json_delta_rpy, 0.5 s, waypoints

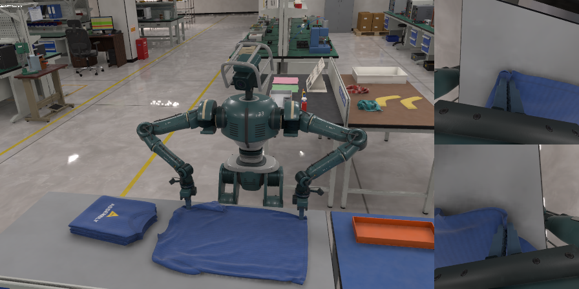R 276 -285 814, -1 0 -100, -100 0 1, 5. L 291 277 814, -1 0 -100, 100 1 -1, 3. Base. Camera 1811 210 1875, -89 -19 -41, -19 98 -4

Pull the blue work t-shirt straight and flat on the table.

{"right": {"position": {"x": 4.4, "y": -1.4, "z": 17.1}, "rotation": {"roll": 0.0, "pitch": -0.1, "yaw": 0.0}, "grip": 0.00}, "left": {"position": {"x": 4.7, "y": 1.0, "z": 13.2}, "rotation": {"roll": 0.0, "pitch": -0.3, "yaw": 0.0}, "grip": 0.05}, "base": {"forward": 0.1, "left": 0.0, "turn_left": 0.0}}
